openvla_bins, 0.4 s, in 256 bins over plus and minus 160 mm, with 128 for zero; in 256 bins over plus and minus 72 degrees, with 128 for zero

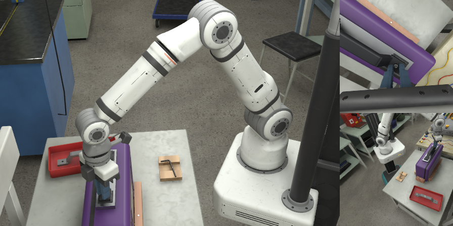R -180 214 1110, 2 81 58, 70 41 -59, 13. Base. Camera 1793, -2 -81 -59

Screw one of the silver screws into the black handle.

132 129 127 127 64 82 29 128 128 128
